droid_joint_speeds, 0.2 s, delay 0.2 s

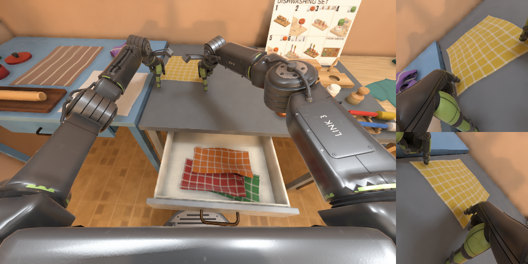R joints 91 -1 -108 32 -89 48 -154, 712 -25 867, -3 -1 -100, 98 21 -3, 71, tips 15 -12 123, 16 106 124, 6 43 74, -10 41 66, -21 39 59. L joints 75 11 -47 34 42 -63 11, 736 183 867, -3 -1 -100, -100 7 3, 72, tips 15 12 123, 15 -106 124, 6 -43 74, -10 -41 66, -21 -39 59. Torso joints 350. Base. Head 0 54. Camera 98 1 1308, 58 0 -82, 0 -100 0

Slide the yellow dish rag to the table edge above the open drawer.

[0.00, 0.00, 0.00, -0.01, 0.00, 0.00, -0.01, 0.26, 0.000, 0.000, 0.000, 0.000, 0.000, 0.000, 0.000, 0.000, 0.000, 0.000, 0.000, 0.000, 0.000, 0.000, 0.000, 0.01, -0.01, 0.00, -0.03, 0.00, 0.01, -0.02, 0.25, 0.000, 0.000, 0.000, 0.000, 0.000, 0.000, 0.000, 0.000, 0.000, 0.000, 0.000, 0.000, 0.000, 0.000, 0.000, 0.000, 0.000, 0.000, 0.00, 0.00, 0.00]
